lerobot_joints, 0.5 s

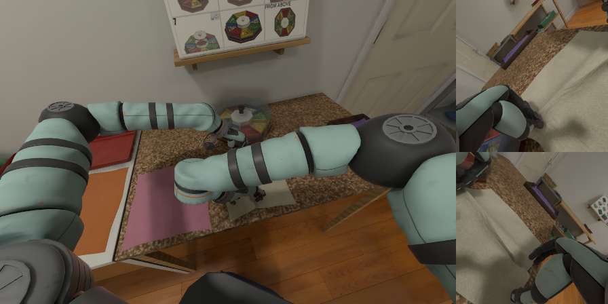R joints 116 5 -90 93 -146 140 -66, 381 81 844, 1 -2 -100, 53 -85 2, 54, tips 13 6 105, 17 73 105, 3 73 105. L joints 90 69 -84 102 109 -43 1, 559 157 831, 0 -1 -100, -53 85 0, 0, tips 9 -41 99, 16 -29 100, 4 -50 104. Torso joints 156. Base. Head 20 36. Camera 202 32 1265, 60 28 -75, 33 -94 -8
{"right_j1.pos": 115.7, "right_j2.pos": 4.8, "right_j3.pos": -89.8, "right_j4.pos": 93.0, "right_j5.pos": -145.6, "right_j6.pos": 139.8, "right_j7.pos": -65.6, "right_grip.pos": 67, "right_thumb_x.pos": 12.7, "right_thumb_y.pos": 6.4, "right_thumb_z.pos": 104.5, "right_index_x.pos": 17.4, "right_index_y.pos": 72.7, "right_index_z.pos": 105.1, "right_middle_x.pos": 3.2, "right_middle_y.pos": 73.1, "right_middle_z.pos": 105.0, "left_j1.pos": 89.9, "left_j2.pos": 69.2, "left_j3.pos": -84.1, "left_j4.pos": 101.8, "left_j5.pos": 108.9, "left_j6.pos": -42.8, "left_j7.pos": 0.7, "left_grip.pos": 0, "left_thumb_x.pos": 9.5, "left_thumb_y.pos": -41.1, "left_thumb_z.pos": 99.2, "left_index_x.pos": 16.2, "left_index_y.pos": -29.4, "left_index_z.pos": 99.8, "left_middle_x.pos": 3.9, "left_middle_y.pos": -50.3, "left_middle_z.pos": 103.6, "t1.pos": 156.4, "forward.pos": 0.0, "left.pos": 0.0, "turn_left.pos": 0.0, "pan.pos": 20.1, "tilt.pos": 35.6}

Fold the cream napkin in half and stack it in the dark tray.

{"right_j1.pos": 111.4, "right_j2.pos": 6.6, "right_j3.pos": -84.3, "right_j4.pos": 93.9, "right_j5.pos": -137.5, "right_j6.pos": 126.8, "right_j7.pos": -57.3, "right_grip.pos": 67, "right_thumb_x.pos": 12.8, "right_thumb_y.pos": 6.2, "right_thumb_z.pos": 104.5, "right_index_x.pos": 17.9, "right_index_y.pos": 71.8, "right_index_z.pos": 104.9, "right_middle_x.pos": 3.2, "right_middle_y.pos": 73.2, "right_middle_z.pos": 105.0, "left_j1.pos": 89.8, "left_j2.pos": 69.2, "left_j3.pos": -84.1, "left_j4.pos": 101.7, "left_j5.pos": 109.0, "left_j6.pos": -42.8, "left_j7.pos": 0.6, "left_grip.pos": 0, "left_thumb_x.pos": 16.1, "left_thumb_y.pos": -57.7, "left_thumb_z.pos": 90.0, "left_index_x.pos": 14.6, "left_index_y.pos": -18.6, "left_index_z.pos": 92.6, "left_middle_x.pos": 4.1, "left_middle_y.pos": -42.4, "left_middle_z.pos": 100.1, "t1.pos": 156.7, "forward.pos": 0.0, "left.pos": 0.1, "turn_left.pos": 0.0, "pan.pos": 20.2, "tilt.pos": 35.6}
